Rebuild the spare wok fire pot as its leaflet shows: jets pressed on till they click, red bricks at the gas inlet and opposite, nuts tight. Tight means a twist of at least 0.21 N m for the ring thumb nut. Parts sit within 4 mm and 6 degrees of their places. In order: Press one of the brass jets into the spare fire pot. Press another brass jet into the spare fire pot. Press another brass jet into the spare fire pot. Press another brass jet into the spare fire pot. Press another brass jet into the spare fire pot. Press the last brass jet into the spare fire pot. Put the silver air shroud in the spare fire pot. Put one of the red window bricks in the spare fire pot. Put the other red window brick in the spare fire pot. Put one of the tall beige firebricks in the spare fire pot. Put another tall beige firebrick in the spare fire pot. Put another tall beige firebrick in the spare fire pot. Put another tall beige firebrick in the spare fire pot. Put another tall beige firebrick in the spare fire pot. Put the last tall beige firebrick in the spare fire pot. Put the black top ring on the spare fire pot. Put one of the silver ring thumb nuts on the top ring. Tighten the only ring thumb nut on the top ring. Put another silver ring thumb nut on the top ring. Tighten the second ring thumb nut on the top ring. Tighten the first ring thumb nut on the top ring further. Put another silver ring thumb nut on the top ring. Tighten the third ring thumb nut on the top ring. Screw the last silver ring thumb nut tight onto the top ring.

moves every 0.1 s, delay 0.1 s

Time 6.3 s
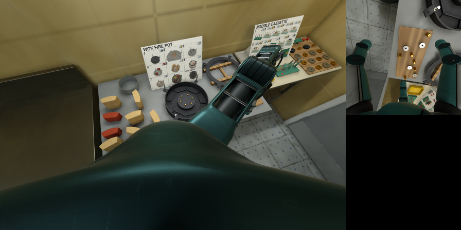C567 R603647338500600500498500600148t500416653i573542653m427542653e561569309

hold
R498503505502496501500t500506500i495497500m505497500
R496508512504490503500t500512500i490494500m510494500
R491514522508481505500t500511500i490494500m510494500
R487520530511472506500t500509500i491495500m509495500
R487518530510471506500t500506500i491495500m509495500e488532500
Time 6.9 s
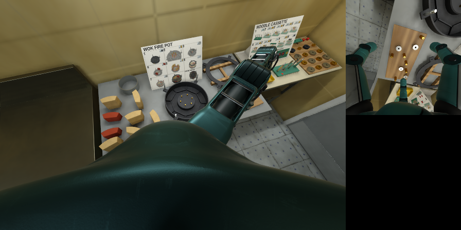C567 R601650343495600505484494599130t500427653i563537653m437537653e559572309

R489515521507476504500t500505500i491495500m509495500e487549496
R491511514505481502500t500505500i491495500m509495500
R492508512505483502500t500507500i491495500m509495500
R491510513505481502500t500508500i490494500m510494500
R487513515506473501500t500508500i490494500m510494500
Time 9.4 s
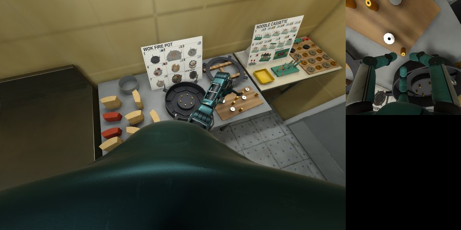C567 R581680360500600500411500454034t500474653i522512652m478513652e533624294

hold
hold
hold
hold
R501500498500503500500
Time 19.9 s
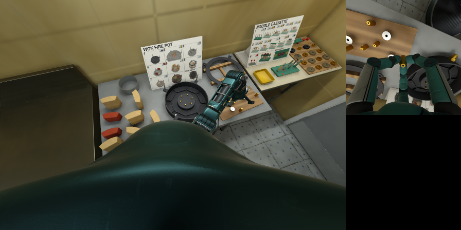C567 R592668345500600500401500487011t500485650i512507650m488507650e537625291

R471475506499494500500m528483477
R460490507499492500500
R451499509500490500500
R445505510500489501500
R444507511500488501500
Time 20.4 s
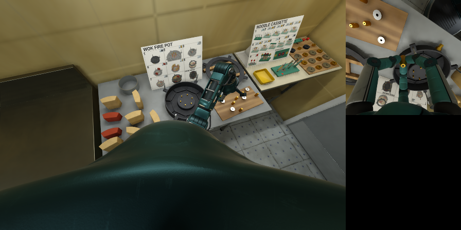C567 R572658349501600500404501474011t500485650i512507650m488507650e529627291

R444508511500488501500
R445507510500488500500
R444507510500488500500
R444508510500488501500
R445508511500489501500
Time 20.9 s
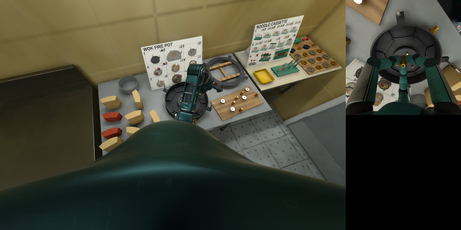C567 R543662354501600500412501453011t500485650i512507650m488507650e515633288

R449510510500489500500
R456515508500491500500
R465520506500493501500
R477522504500495501500
R487522503500497501500t500522486i472483476m528482477
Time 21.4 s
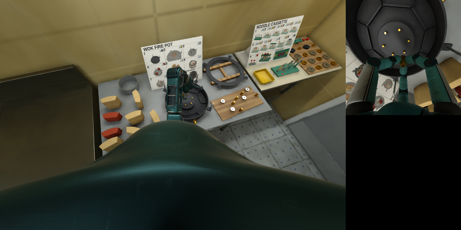C567 R520669359500600500420500440011t500485650i512507650m488507650e505635286

R495518501i472482476m528482477
R499512500i472482476m528482477
R500506500i472482476m528482477
R500502500i472482476m528482477
Ri472482476m528482477
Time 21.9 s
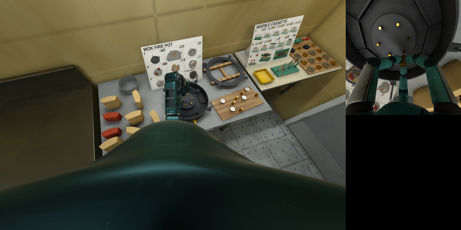C567 R518676359500600500421500438011t500485650i512507650m488507650e504636285

Ri472482476m527482477
Ri472482476m527482477
Ri472482476m527482477
Ri472482476m527482477
Ri472482476m527482477
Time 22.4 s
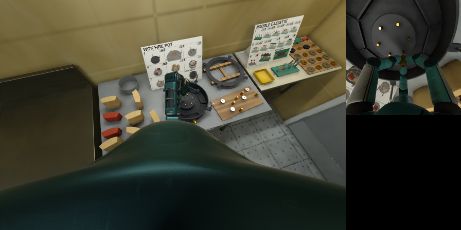C567 R518676359500600500421500438011t500485650i512507650m488507650e504636284

Ri472482476m527482477
Ri472482476m527482477
R500500500i472482476m527482477
R500504500500500499500i472482476m527482477
R500509499500500498500i472482476m527481477
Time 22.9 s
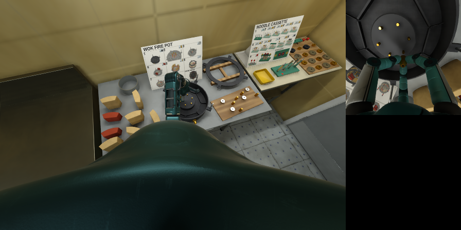C567 R518676359500600500421500438011t500485650i512507650m488507650e504636284

R499514499i472482476m527481477
R499514500500499499500i472482476m527481477
R500513500i472482476m527481477
R500510500i472482476m527481477
R500510500i472482476m527481477
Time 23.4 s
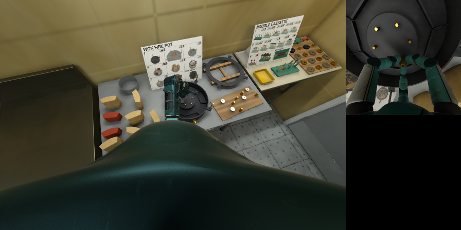C567 R518683359502600499422501438011t500485650i512507650m488507650e504636283

R500510500i472482476m527481477
R500510500i472482476m527481477
R500508500i472482476m527481477
R500506500i472482476m527481477
Ri472482476m527481477
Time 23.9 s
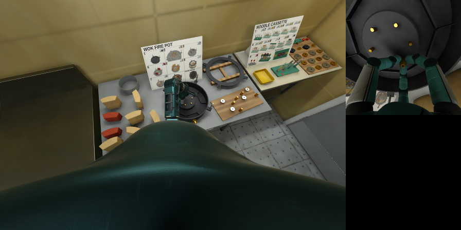C567 R518687359502600500422502438011t500485650i512507649m489507649e504637283

Ri472482476m527481477
Ri472482476m527481477
R500504500i472482477m526481478
R500501500i472481477m526481478
R500498500i472481476m526481477
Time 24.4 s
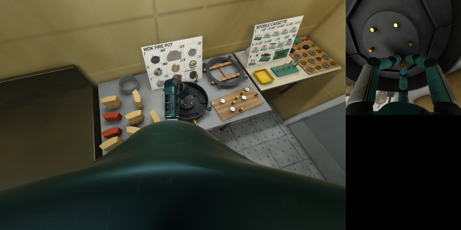C567 R518687359502600500422502438011t500485650i512507649m489507649e504637283

Ri472481476m526481477
Ri472481476m526481477
R500498500i472481476m526481477
Ri472481476m526480477
Rt500517490i478485483m521485484
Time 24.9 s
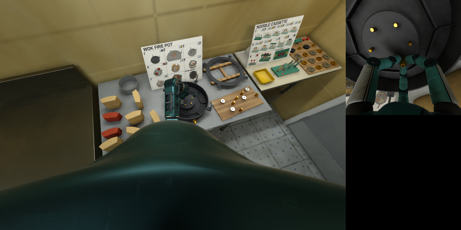C567 R518687359502600500422501438011t500485650i512507649m488507649e504637282

R500499500t500506497i492494495m508494495
Rt500499500i500500501m499500500
R500500500t500499500i501500500
Rt500499500i501501500m499501500
R500497500t500499499
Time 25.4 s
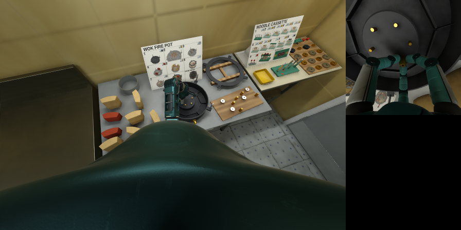C567 R518686359502600500422501438016t500483650i513508651m487508650e504637283

R500491500i500500499
R501482500i500500499
R501474498
R504471493500499500500t500499501i503502501m497501500
R507473487500498500500t500495502i506504502m494503501
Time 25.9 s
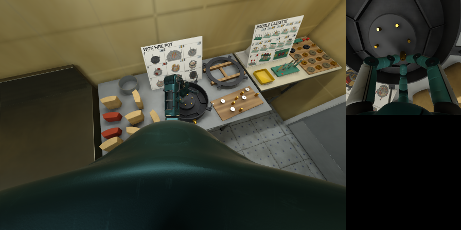C567 R518678358502600500422502438017t500482649i514508650m486508650e504636283

R511481479499496500500t500494502i506504502m493504502
R515489471499494501500t500495502i505503502
R519498464500493501500
R521505461500492501500
R519508465499493501500t500499500
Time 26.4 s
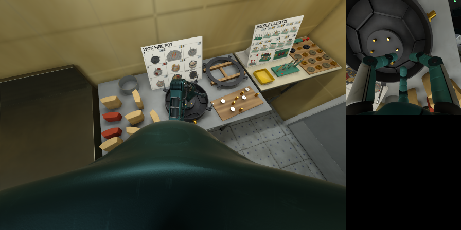C567 R525672344501600500428501431032t500475652i521512652m479512652e506640274

R515507472499494501500
R510505480500496500500
R507504487
R504502494500499500500
hold
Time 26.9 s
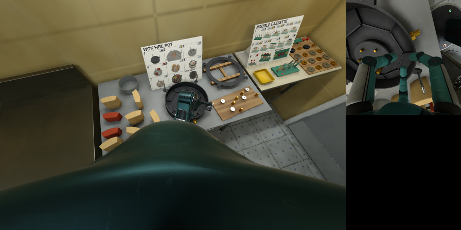C567 R532674333500600500434500425033t500475652i521512652m479512652e507644261

hold
hold
B500500498
B500500492
B500500483
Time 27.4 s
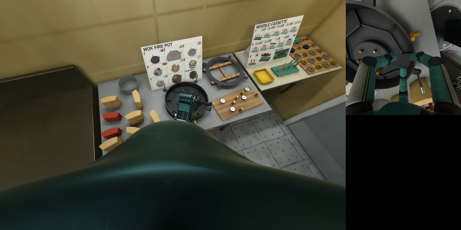C567 R532674333500600500434500425033t500475652i521512652m479512652e508644261

B500500473
B500500464
R501500500 B500500456
B500500449
B500500442
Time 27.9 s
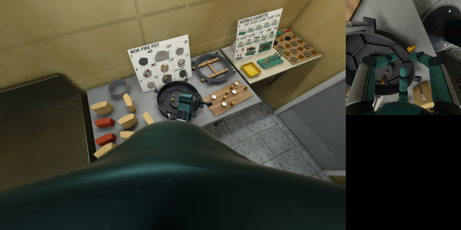C567 R532674333500600500434500425033t500475652i521512652m479512652e507644261

B500500434
B500500429
R501500500 B500500424
B500500420
B500500417
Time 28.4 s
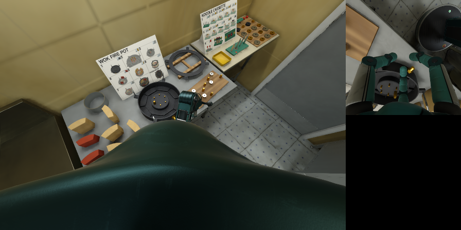C567 R532674333500600500434500425033t500475652i521512652m479512652e507644261

B500500416
B500500414
B500500414
B500500415
B500500417
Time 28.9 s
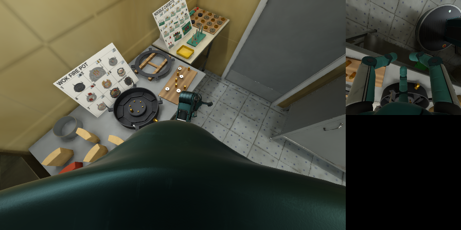C567 R532674333500600500434500425033t500475652i521512652m479512652e508644261

B500500420
B500500424
B500500429
B500500434
B500500441
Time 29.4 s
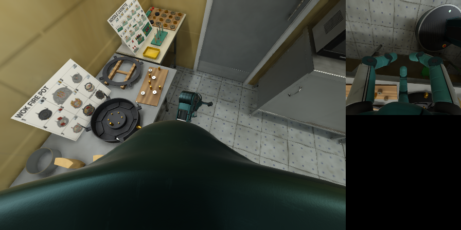C567 R532674333500600500434500425033t500475652i521512652m479512652e507644261

B500500449
B500500457
R499500500 B500500465
B500500473
B500500482
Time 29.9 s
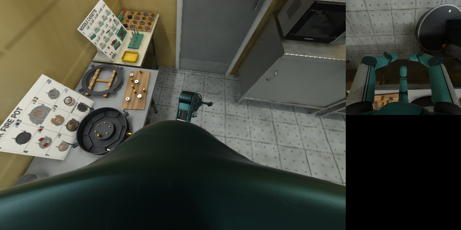C567 R532674333500600500434500425033t500475652i521512652m479512652e507644261

R499500500
B505500498
B515500501
B529500501
B542500500
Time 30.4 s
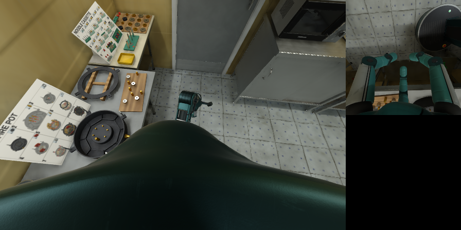C566 R532674334500600501434500425033t500475652i521512652m479512652e508644261

R500502505 B552500500
B559500500
B565500500
B567500499
B566500499
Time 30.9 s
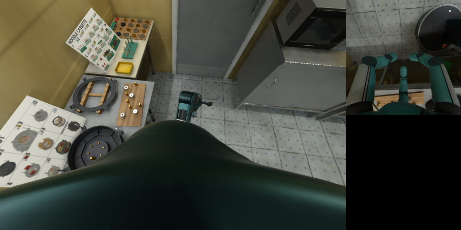C567 R532674333500600500434500425033t500475652i521512652m479512652e508644257

B562500499
B555500499
B546500500
B534500500
B521500500
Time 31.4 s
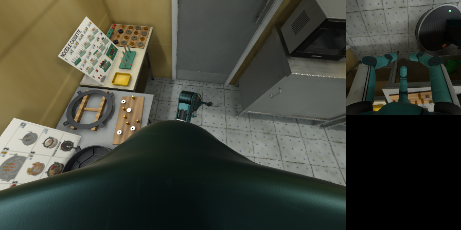C567 R532675332500600500434500425033t500475652i521512652m479512652e508644258

B509500501
B502500506
B499500515
B499500527
R499500501 B500500538
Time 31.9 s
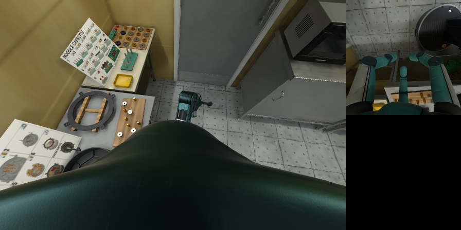C567 R532674333500600500434500425033t500475652i521512652m479512652e508644261

B500500548
B500500556
R499500500 B500500564
B500500570
R499500500 B500500576
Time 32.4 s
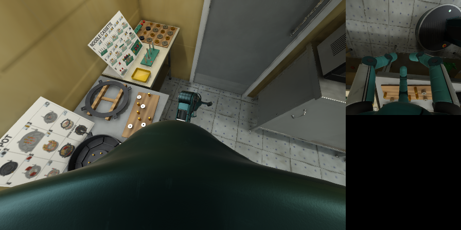C567 R531674333500600500434500425033t500475652i521512652m479512652e508644261

B500500580
B500500582
B500500584
B500500584
B500500582
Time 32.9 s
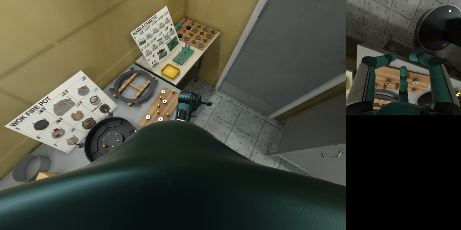C567 R531674333500600500434500425033t500475652i521512652m479512652e509644261

B500500578
B500500574
B500500568
B500500560
B500500552
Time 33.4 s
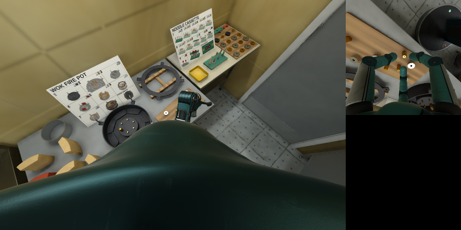C567 R531674333500600500434500425033t500475652i521512652m479512652e508644261

B500500543
B500500533
R501500500 B500500522
B500500512
R502500499
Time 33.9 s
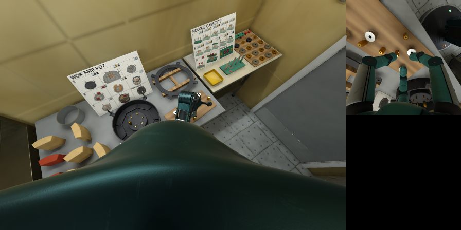C567 R532674333500600500434500425033t500475652i521512652m479512652e508644261

hold
hold
hold
R501502505
R502504511
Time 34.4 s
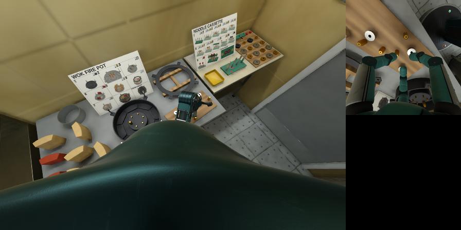C567 R532674333500600500434500425033t500475652i521512652m479512652e508644261

R503507521500499500500
R504509529
R504510532500499500500
R504510531500499500500
R503508525501498500500
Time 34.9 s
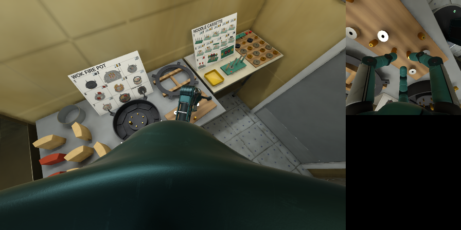C567 R534679345500600499435499424033t500475652i521512652m479512652e509642269

R502505516
R501502507
hold
hold
hold
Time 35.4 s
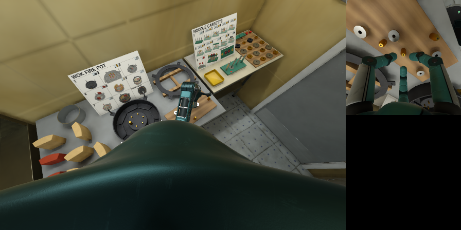C567 R534681351500600500436500423033t500475652i521512652m479512652e510640275

hold
R500503501
R500507500
R500514500
R499520500
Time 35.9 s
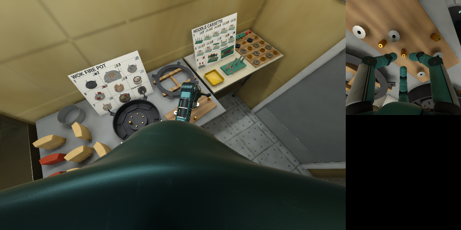C567 R534683352500600500436500423033t500475652i521512652m479512652e510640275

R499522500
R500520500t500502500i498499500m501499500
R500514500t500508500i493496500m506496500
R500509500t500504500i498499500m502499500
Rt500508497i489494495m510494496
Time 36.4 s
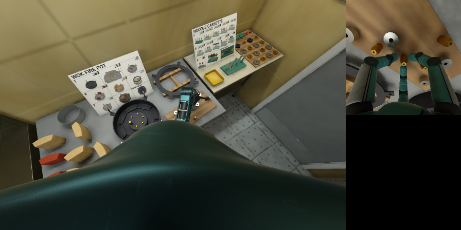C567 R534692352500600500436500423025t500479652i518510653m482510652e510640274

Rt500501500i498499500m501499500
Rt500503501i498499501m502499501
R500499500t500502499i497498499m503498499
R500494500t500516492i480488487m520489488
R499488499t500525484i469482475m531482476
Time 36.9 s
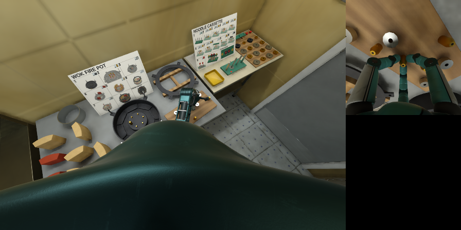C567 R534693352500600500436500423015t500484651i513508651m486508651e510640273

R495480499500499500500t500527484i468482474m532482474
R488476497499497500500
R477475495499494500500t500525484
R466478492500491500500
R455484489500488500500
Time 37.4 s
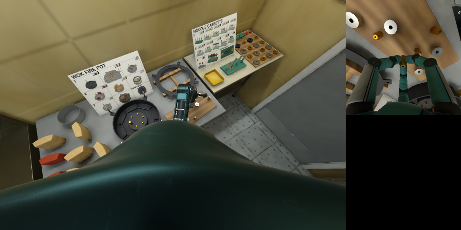C567 R527682350500600500441500419011t500486650i511507650m488507650e508641273

R447490488500487500500
R443494487499486500500
R442495487499485500500
R443495487500485501500
R443495486500485501500
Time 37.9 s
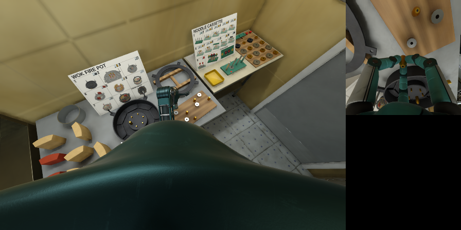C567 R500677344501600500463501407011t500486650i511506650m488507650e502643267

R442495487500485501500
R442495487499485501500
R443495487499485501500
R442494487500485501500
R442495487500485501500
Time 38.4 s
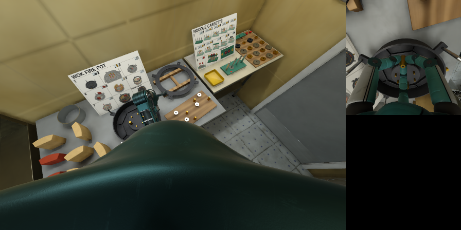C567 R470674336501600500489500401011t500486650i511506650m488507650e495643264

R443495487500485501500
R446497488499486501500
R451500489499487501500
R460504491500490501500
R471506493500492501500
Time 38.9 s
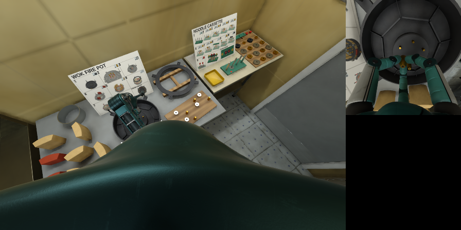C567 R442673330500600500514500401011t500486650i511506650m488507650e486641267

R483507495
R492507498500498500500
hold
hold
R500500500500500501500
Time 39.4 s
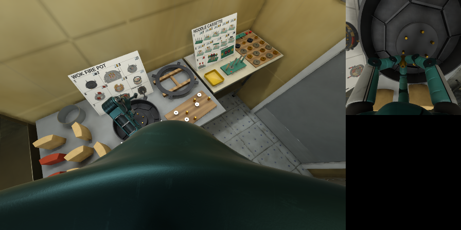C567 R435676328500600500520500402011t500486650i511506650m488507650e482640267

hold
hold
hold
hold
R502504500499500502500i470483476m531481474
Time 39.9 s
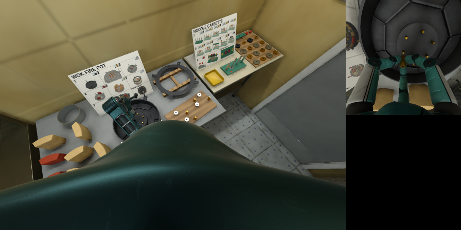C567 R435676328500600500520500402011t500486650i511506650m488507650e483640267

R503509500499500503500
R502513500
R501514500500500501500
R500513500
R500511500
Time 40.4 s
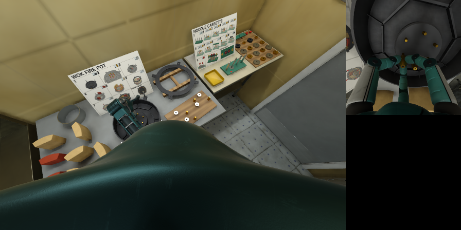C567 R436682328497600499520500402011t500486650i511506650m488507650e485641265

R500510500
R500510500m531481474
R500510500m531481474
R500509500m531481473
Rm531481473
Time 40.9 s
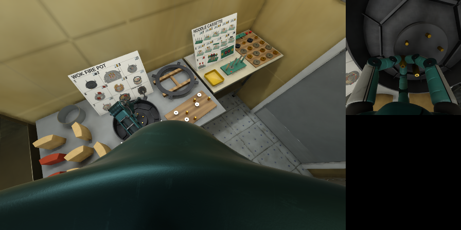C567 R435687329496600499520500402011t500486650i511506650m488507650e486641265

Rm531481474
Rm531481474
Rm531481474
Rm531481474
R500501500m531481474
